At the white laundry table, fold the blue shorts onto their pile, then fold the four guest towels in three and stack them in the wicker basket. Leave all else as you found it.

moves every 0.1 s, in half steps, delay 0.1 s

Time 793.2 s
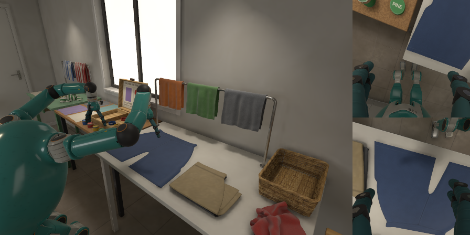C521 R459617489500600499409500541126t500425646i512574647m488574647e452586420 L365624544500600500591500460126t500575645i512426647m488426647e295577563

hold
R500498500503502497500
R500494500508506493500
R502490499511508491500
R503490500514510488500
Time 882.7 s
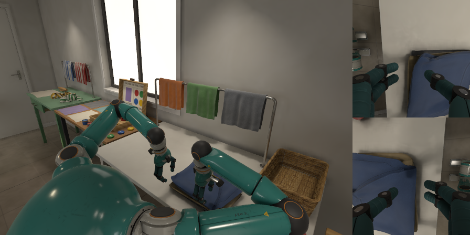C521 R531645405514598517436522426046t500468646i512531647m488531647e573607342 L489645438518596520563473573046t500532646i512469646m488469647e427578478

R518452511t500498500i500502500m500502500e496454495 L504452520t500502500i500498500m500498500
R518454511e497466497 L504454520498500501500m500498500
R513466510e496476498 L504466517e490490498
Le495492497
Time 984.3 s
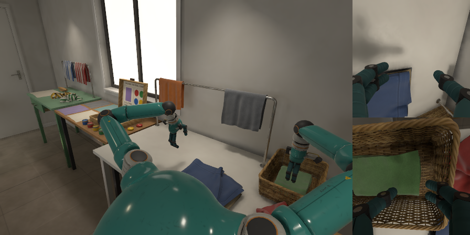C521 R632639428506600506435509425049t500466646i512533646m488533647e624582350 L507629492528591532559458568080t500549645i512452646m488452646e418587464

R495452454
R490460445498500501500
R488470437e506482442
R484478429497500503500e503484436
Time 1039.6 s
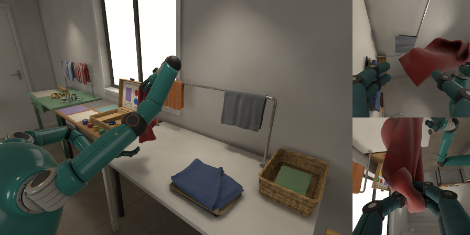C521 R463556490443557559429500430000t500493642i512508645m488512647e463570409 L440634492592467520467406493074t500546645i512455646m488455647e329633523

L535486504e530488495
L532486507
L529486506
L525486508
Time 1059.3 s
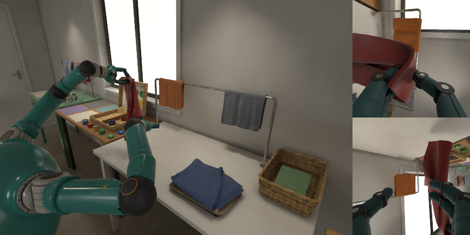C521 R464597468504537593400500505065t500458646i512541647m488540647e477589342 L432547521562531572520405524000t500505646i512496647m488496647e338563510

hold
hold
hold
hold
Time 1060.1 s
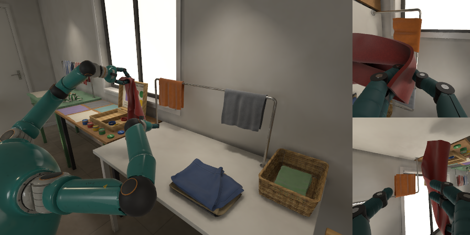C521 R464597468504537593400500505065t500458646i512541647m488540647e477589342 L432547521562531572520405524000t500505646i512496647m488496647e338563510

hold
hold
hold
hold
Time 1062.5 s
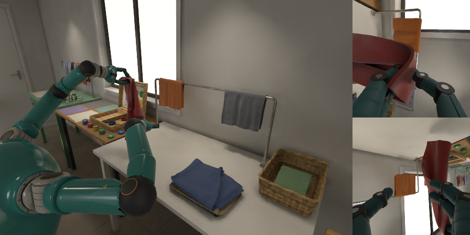C521 R464597468504537593400500505065t500458646i512541647m488540647e477589342 L432547521562531572520405524000t500505646i512496647m488496647e338563510

hold
hold
hold
hold
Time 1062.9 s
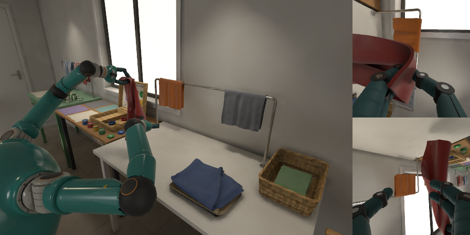C521 R464597468504537593400500505065t500458646i512541647m488540647e477589342 L432547521562531572520405524000t500505646i512496647m488496647e338563510

hold
hold
hold
hold
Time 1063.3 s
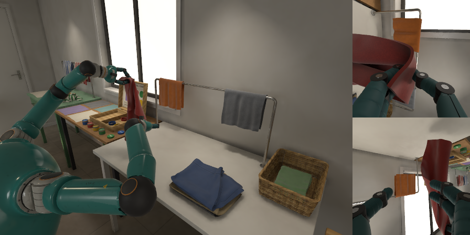C521 R464597468504537593400500505065t500458646i512541647m488540647e477589342 L432547521562531572520405524000t500505646i512496647m488496647e338563510

hold
hold
hold
hold
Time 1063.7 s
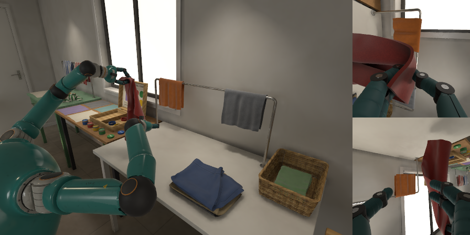C521 R464597468504537593400500505065t500458646i512541647m488540647e477589342 L432547521562531572520405524000t500505646i512496647m488496647e338563510

hold
hold
hold
hold
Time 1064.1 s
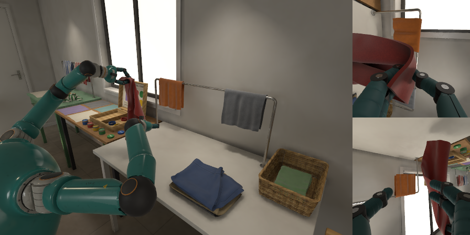C521 R464597468504537593400500505065t500458646i512541647m488540647e477589342 L432547521562531572520405524000t500505646i512496647m488496647e338563510

hold
hold
hold
hold
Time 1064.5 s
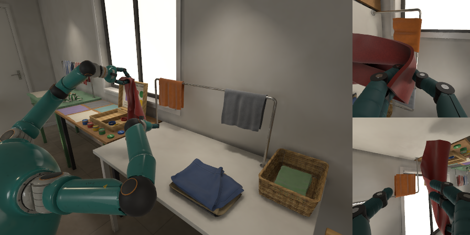C521 R464597468504537593400500505065t500458646i512541647m488540647e477589342 L432547521562531572520405524000t500505646i512496647m488496647e338563510

hold
hold
hold
hold
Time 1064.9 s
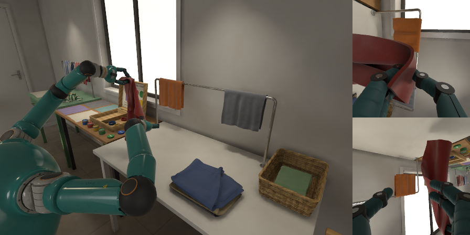C521 R464597468504537593400500505065t500458646i512541647m488540647e477589342 L432547521562531572520405524000t500505646i512496647m488496647e338563510

hold
hold
R482496507503502500500t500501500i500499500m500499500
R462492514504504499500i500500499m500500499e508496525
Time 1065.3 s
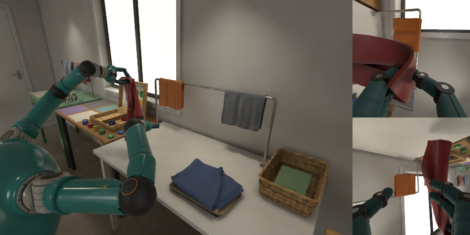C521 R463597468505537593400500505065t500458646i512541647m488540647e477589342 L432547521562531572520405524000t500505646i512496647m488496647e338563510

R450490519504506499500t500505499i500496499m500496499
R445488521506508500500t500503500i500497500m500497500
R443488525508508501500t500507499i500494500m500494500
R442486531510508499500t500502500i500498500m500498500
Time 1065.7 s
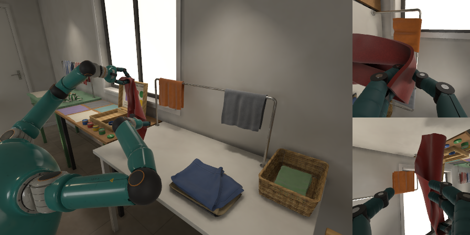C521 R452595473509534594400500510059t500462645i512538646m488538646e480589350 L432547521562531572520405524000t500505646i512496647m488496647e338564510

R442484534510510499500t500505500i500496500m500496500
R445482537510510499500t500500501i500499500m500500501
R449484539509510498500
R455484539507512499500t500499500m500499500
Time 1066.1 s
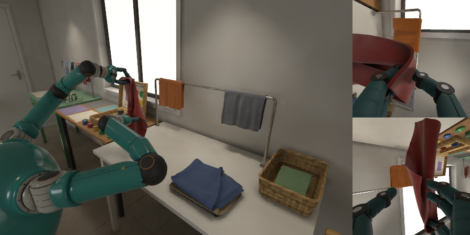C521 R440591480516527595401500517052t500465646i512535646m488535647e482590370 L432547521562531572520405524000t500505646i512496647m488496647e338563510

R461486541507512499500m500499500e482486592
R468486543507512499500t500501499
R476486542507510499500t500501500i500499500m500499500
R480490541506510498500
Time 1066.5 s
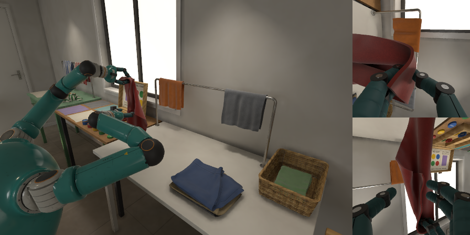C521 R432588490525521594403500526052t500465645i512535646m488534647e479587390 L432547521562531572520405524000t500505646i512496647m488496647e338563510

R486490536506508498500t500504500i500497500m500497500
R489492530504506499500t500501500i500499500m500499500
R493494516
R498498504502502499500
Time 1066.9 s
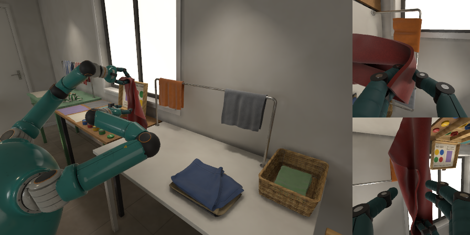C521 R429586497530518594405500531048t500467645i512533646m488533647e475587402 L432547521562531572520405524000t500505646i512496647m488496647e338563510

Rt500499500
hold
R500500500
hold
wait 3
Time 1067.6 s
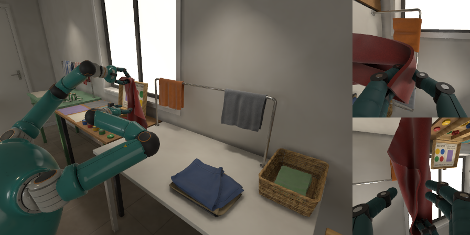C521 R429586497531517593405500532049t500466645i512533646m488533647e474587403 L432547521562531572520405524000t500505646i512496647m488496647e338563510

hold
hold
hold
hold
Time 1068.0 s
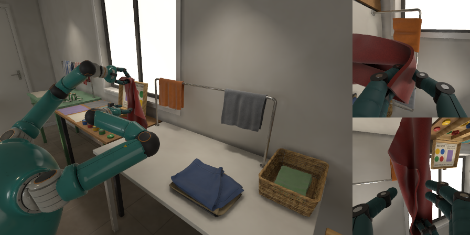C521 R429586497531517594405500532049t500466645i512533646m488533647e474587403 L432547521562531572520405524000t500505646i512496647m488496647e338563510

hold
hold
hold
R497500508500502500500t500501500i500499500m500499500
R494502518502504499500t500507499i500495499m500494499
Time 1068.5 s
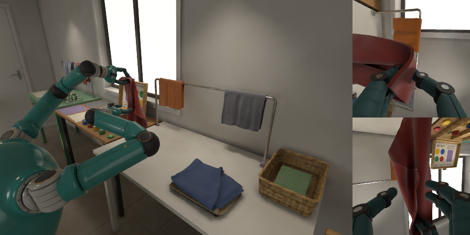C521 R430586497531517593405500532049t500466645i512533646m488533647e474587403 L432547521562531572520405524000t500505646i512496647m488496647e338563510

R492502525503506500500t500503500i500497500m500496500
R495502525503508500500t500505500i500495500m500495500
R495502525503508497500t500504500i500496500m500495500
R498502525503506497500t500508500i500492500m500491500
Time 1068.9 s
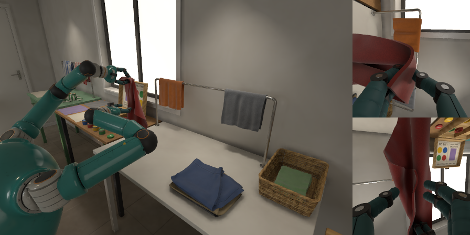C521 R428586502535516592407500536041t500470645i512530646m488529647e471587409 L432547521562531572520405524000t500505646i512496647m488496647e338563510

R499502527504506499500t500504500i500490500m500495500
R504500526503508500500t500504500i500496500m500495500
R505500527t500504500i500496500m500496500
R508502528502502499500i500497500m500496500
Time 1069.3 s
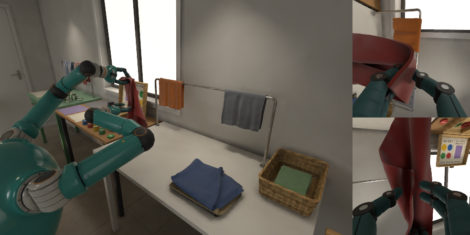C521 R429586508540513591409500541028t500476645i512521646m488522647e468588415 L432547521562531572520405524000t500505646i512496647m488496647e338563510

R512502524t500504499i500496499m500496499
R514502522t500513496i500489497m500489497
R514502519t500502500i500498500m500498500e498500501
R514502517t500508497i500494498m500493498e502496496
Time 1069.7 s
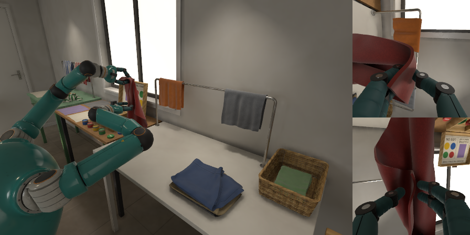C521 R431587513541512590409500542017t500482644i512517645m488517646e467589417 L432547521562531572520405524000t500505646i512496647m488496647e338563510

R515500514t500494503i500504502m500505502e500502500
R513500512t500495502m500504501e502502499
R512500511e502502499
R511502509
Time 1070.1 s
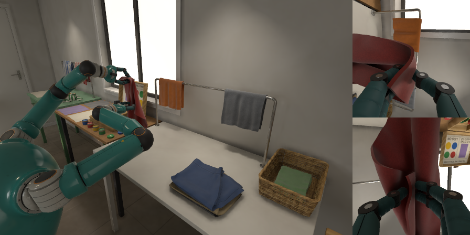C521 R434587517541512590409500542015t500483645i512516646m488515646e467589416 L432547521562531572520405524000t500505646i512496647m488496647e338563510

R507500505
Ri500501500
hold
hold
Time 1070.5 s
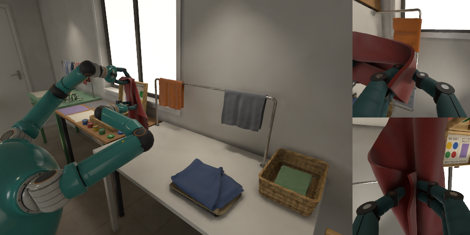C521 R436587518541512590409500541019t500481645i512517647m488518646e467590416 L432547521562531572520405524000t500505646i512496647m488496647e338564510

hold
hold
hold
hold
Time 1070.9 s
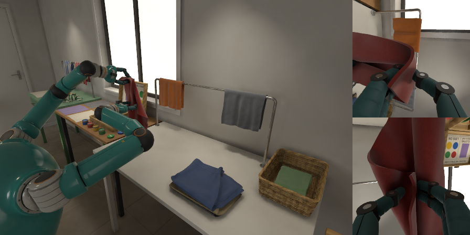C521 R435587518541512590409500541020t500481645i512518647m488518646e467590416 L432547521562531572520405524000t500505646i512496647m488496647e338563510

hold
hold
hold
hold
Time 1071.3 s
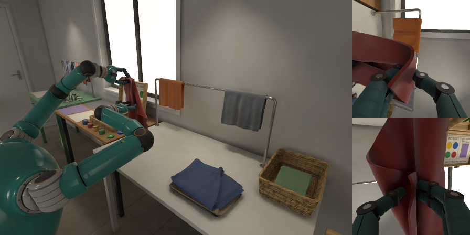C521 R436587518541512590409500541020t500481645i512518647m488518646e467590416 L432547521562531572520405524000t500505646i512496647m488496647e338563510

hold
hold
hold
hold
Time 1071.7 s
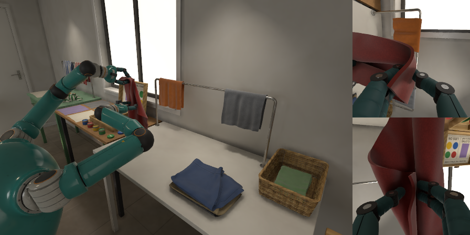C521 R436587518541512590409500541020t500481645i512518647m488518646e467590416 L432547521562531572520405524000t500505646i512496647m488496647e338563510

hold
hold
hold
hold
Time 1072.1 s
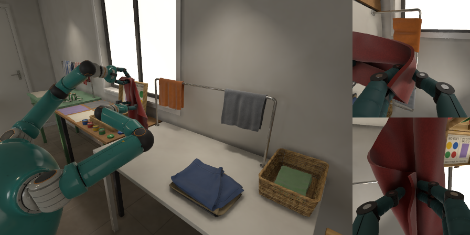C521 R436587518541512590409500541020t500481645i512518647m488518646e467590416 L432547521562531572520405524000t500505646i512496647m488496647e338564510

hold
hold
hold
hold
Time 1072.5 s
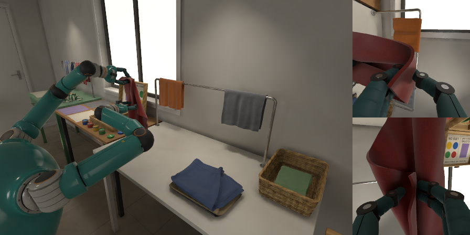C521 R435587518541512590409500541020t500481645i512518647m488518646e467590416 L432547521562531572520405524000t500505646i512496647m488496647e338563510

hold
hold
hold
hold
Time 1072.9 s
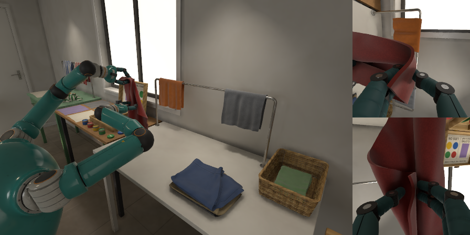C521 R435587518541512590409500541020t500481645i512518647m488518646e467590416 L432547521562531572520405524000t500505646i512496647m488496647e338564510

hold
hold
hold
hold
hold
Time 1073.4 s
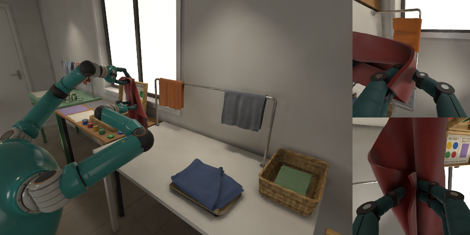C521 R435587518541512590409500541020t500481645i512518647m488518646e467590416 L432547521562531572520405524000t500505646i512496647m488496647e338564510

hold
hold
hold
R501500502t500503500i500498500m500498500
R501500504t500506498i500496499m500496499
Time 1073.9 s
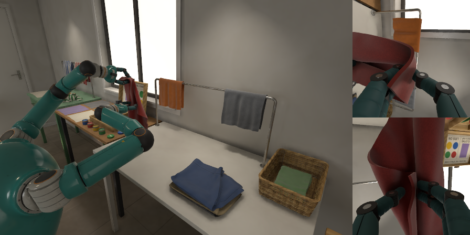C521 R435587518541512590409500541020t500481645i512518647m488518646e467590416 L432547521562531572520405524000t500505646i512496647m488496647e338563510

R502502506t500518492i500486495m500487495
Rt500528485i500478490m500478490
Rt500527484i500477489m500477489
R500500500t500520488i500482492m500482492
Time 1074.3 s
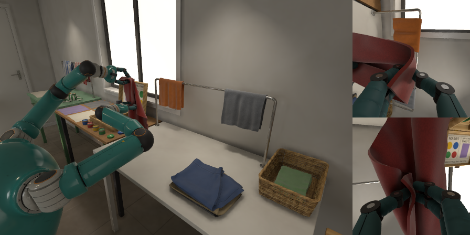C521 R436587519541512590409500542000t500494640i512509643m488508643e467590416 L432547521562531572520405524000t500505646i512496647m488496647e338564510

hold
Rt500519488i500483492m500483492
Rt500520488i500483492
Rm500483492
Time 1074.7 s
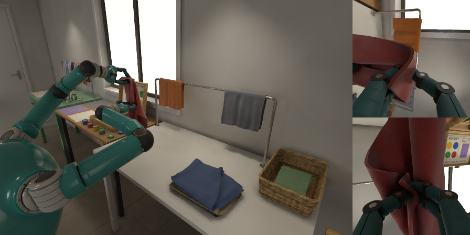C521 R436587519541512590409500541000t500495640i512506643m488506643e467590416 L432547521562531572520405524000t500505646i512496647m488496647e338564510

hold
Ri500483491
Rt500521487i500482491m500482491
hold
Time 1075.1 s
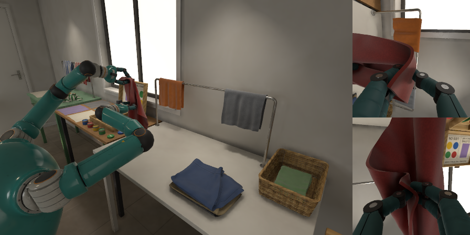C521 R436587519541512590409500541000t500495641i512506644m488506643e467590416 L432547521562531572520405524000t500505646i512496647m488496647e338564510

hold
hold
hold
R506500495496500495500
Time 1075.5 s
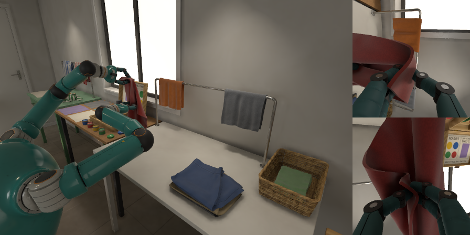C521 R436587519541512590409500541000t500495641i512506644m488506644e467590416 L432547521562531572520405524000t500505646i512496647m488496647e338564510

R512500490492500491500
R515498484490500488500 L500502500
R517498483487500485500 L500502500498500501500
R520496480486502483500 L500502500
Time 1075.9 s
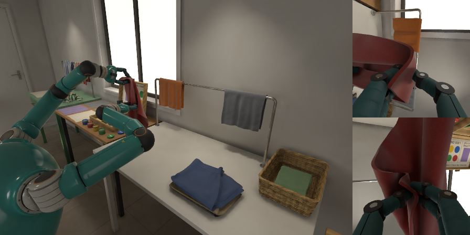C521 R438587517542514590409507541000t500495641i512506644m488506644e468588414 L432547521562531572520405524000t500505646i512496647m488496647e338564510

R520496480486502483500 L500502497500500503500
R521496479486500481500 L500504497
R521494479485500479500 L500504500498500501500
R523492478483500480500 L500506500497498503500
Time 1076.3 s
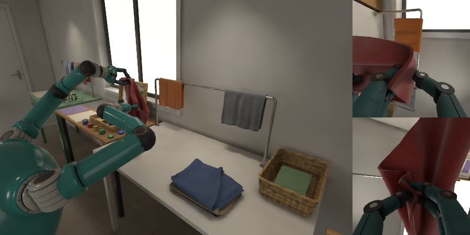C521 R443587512545518588412524540000t500495641i512506644m488506644e470584409 L432548521562532572521405524000t500505646i512496647m488496647e339563510

R523492478482500479500
R524492476480500477500 L499504498498500501500
R524492476480500477500e502472472 L499506498497500503500
R522488476479498479500i500482491 L499508498
